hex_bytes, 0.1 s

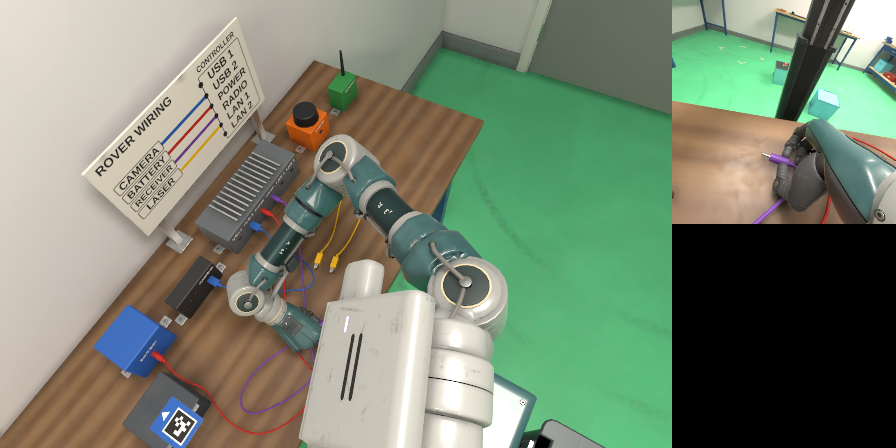R -137 989 267, 26 94 24, 66 1 -75, 1, tips 18 34 106, 19 56 107, 7 44 66, -10 41 59, -22 40 53. Base. Camera 1804, -9 88 47, 99 11 0

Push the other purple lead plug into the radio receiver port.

8317FE78A800800800FFF80080F7FF80080080080080D7F38018067F47FC80C7F3800800800
